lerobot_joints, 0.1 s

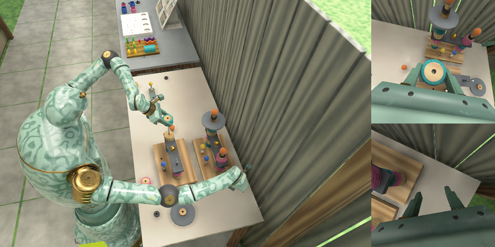R joints 76 30 -37 34 83 -92 -4, 689 -409 147, 31 14 -94, 41 -91 0, 56. L joints 119 20 -104 114 88 -82 110, 514 0 308, 62 -18 -77, -29 -96 0, 54. Torso joints 307. Base. Camera 220 -763 1309, 29 55 -79, 89 -46 0
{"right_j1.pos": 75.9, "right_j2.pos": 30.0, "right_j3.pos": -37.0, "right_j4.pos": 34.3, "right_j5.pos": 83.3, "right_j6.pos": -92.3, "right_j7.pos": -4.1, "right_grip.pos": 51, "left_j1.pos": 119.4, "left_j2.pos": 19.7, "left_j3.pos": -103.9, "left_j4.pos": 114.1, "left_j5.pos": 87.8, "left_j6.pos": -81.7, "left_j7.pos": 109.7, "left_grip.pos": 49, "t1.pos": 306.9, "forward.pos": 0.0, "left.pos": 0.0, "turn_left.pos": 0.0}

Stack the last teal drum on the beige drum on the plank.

{"right_j1.pos": 76.0, "right_j2.pos": 30.0, "right_j3.pos": -37.0, "right_j4.pos": 34.2, "right_j5.pos": 83.2, "right_j6.pos": -92.3, "right_j7.pos": -4.2, "right_grip.pos": 51, "left_j1.pos": 114.5, "left_j2.pos": 19.2, "left_j3.pos": -106.5, "left_j4.pos": 114.6, "left_j5.pos": 80.6, "left_j6.pos": -80.8, "left_j7.pos": 112.6, "left_grip.pos": 38, "t1.pos": 306.8, "forward.pos": 0.0, "left.pos": 0.0, "turn_left.pos": 0.0}
